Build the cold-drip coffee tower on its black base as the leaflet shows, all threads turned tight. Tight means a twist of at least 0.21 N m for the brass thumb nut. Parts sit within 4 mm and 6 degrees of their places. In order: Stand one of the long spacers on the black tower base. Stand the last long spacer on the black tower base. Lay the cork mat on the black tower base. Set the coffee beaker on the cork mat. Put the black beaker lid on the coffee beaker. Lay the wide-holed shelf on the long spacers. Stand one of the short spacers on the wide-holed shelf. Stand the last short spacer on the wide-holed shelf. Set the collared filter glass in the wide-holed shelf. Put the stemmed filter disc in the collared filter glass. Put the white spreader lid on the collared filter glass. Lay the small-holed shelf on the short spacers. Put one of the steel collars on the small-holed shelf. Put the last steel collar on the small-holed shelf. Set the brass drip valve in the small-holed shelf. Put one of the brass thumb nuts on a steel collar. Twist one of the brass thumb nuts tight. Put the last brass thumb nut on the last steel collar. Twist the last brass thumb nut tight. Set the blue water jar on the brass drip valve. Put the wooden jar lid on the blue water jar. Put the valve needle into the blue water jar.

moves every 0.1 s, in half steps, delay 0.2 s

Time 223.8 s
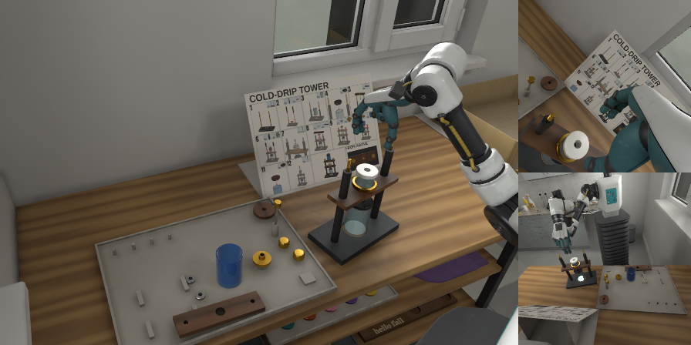C536 R565626467500600500436500577065t515507624i524587626m507587626r490540566l479539560e625633412

B475500565
B473500571
B473500573
B473500571
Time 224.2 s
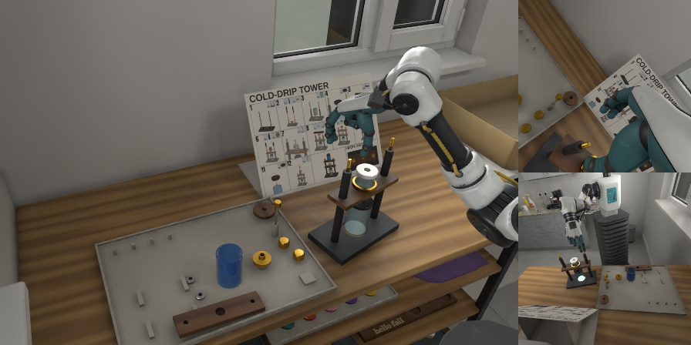C536 R547625455500600500425500566065t515507624i524587626m507587626r490540566l479539560e616633411

B474500567
B478501559
B482501548
B487500534
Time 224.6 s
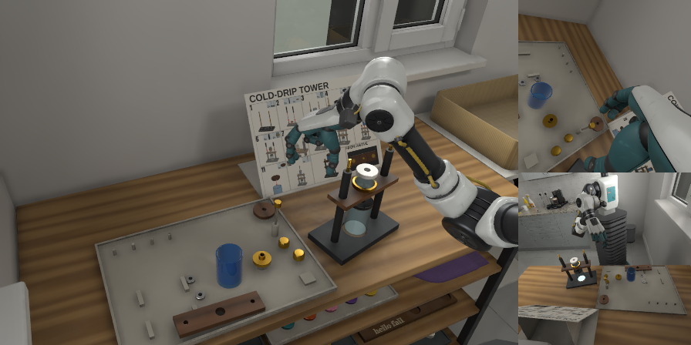C536 R527626437500600500413500549065t515507624i524587626m507587626r490540566l479539560e603633408

B493500518
hold
hold
hold
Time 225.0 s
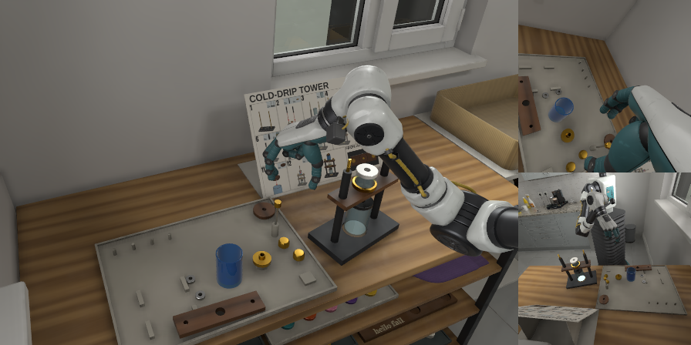C536 R519625425500600500408500539065t515507624i524587626m507587626r490540566l479539560e596633405

hold
hold
hold
hold
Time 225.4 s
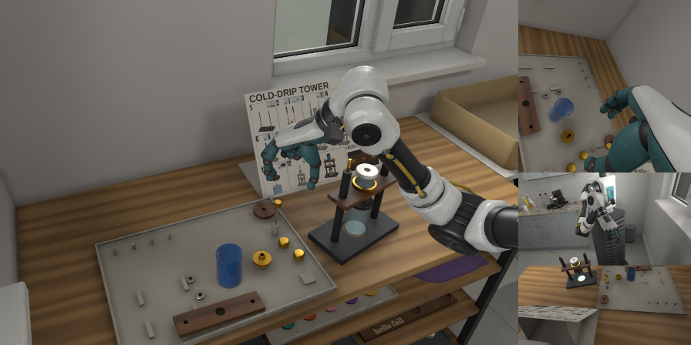C536 R518626426500600500408500539065t515507624i524587626m507587626r490540566l479539560e596633405

hold
R488514488500508500500
R474536477498516501500t500505500i500498500m499497500r500500499l500500499
R456558463499522503500t500502500r499500500
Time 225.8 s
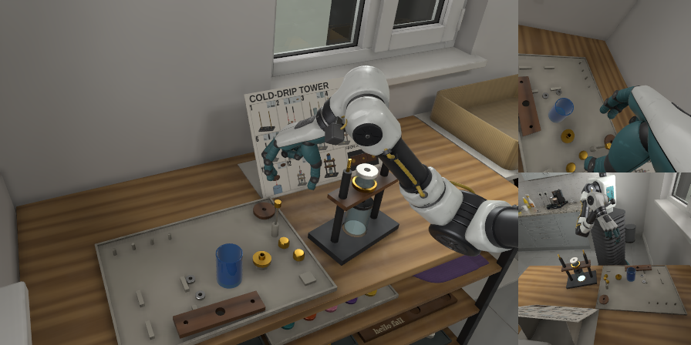C536 R518626426500600500408500540065t515507624i524587626m507587626r490540566l479539560e596633405

R448572456499528503500t500504500r500500499
R444582451498532501500t499500500i500499500r500500501
R443584450498534501500
R443586450498534501500t500499500l500500501
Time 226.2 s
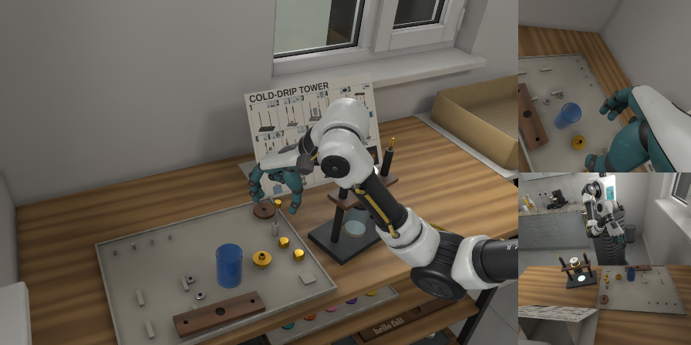C536 R509638419498600498416500554059t515510624i524585626m506584626r490540566l478539559e585643388

R443588450499536503500
R443588450499536503500r500500499
R443588450499534503500
R445590453499534503500
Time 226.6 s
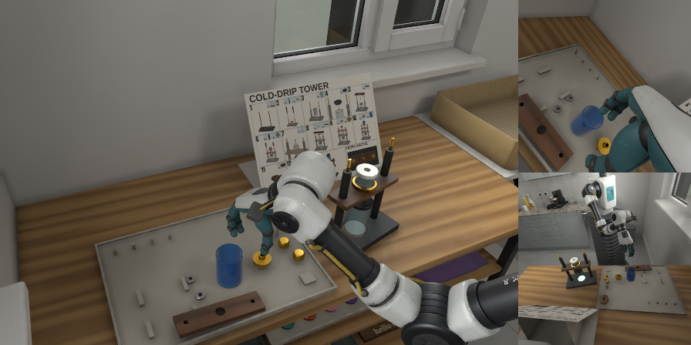C536 R498655410497600497431500572059t515510624i524585626m506584626r490540567l478539560e575650364

R448592456499534503500
R460590466499530503500
R474584477499524503500
R490570487501516502500
